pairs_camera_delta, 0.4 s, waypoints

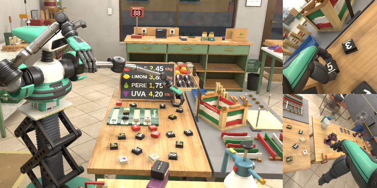R -246 -118 1209, -2 94 35, 82 21 -54, 96, tips 15 -12 123, 21 106 124, 4 106 125, -13 107 122, -28 104 102. L 252 71 1993, -1 94 34, -97 -9 22, 34, tips 15 -22 124, 24 -71 125, 6 -72 125, -10 -40 66, -21 -39 60. Base. Camera 775, 2 -94 -35

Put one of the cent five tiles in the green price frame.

R: position x=+0 y=+0 z=+0 | L: position x=-4 y=-25 z=-14 rotation rx=+0.1 ry=-0.4 rz=-0.1 grip=-17 thumb thumb_x=+2 thumb_y=-21 thumb_z=-5 index index_x=-1 index_y=+13 index_z=-3 middle middle_x=-1 middle_y=+11 middle_z=-3 ring ring_x=+0 ring_y=+0 ring_z=-5 little little_x=+1 little_y=+0 little_z=-4
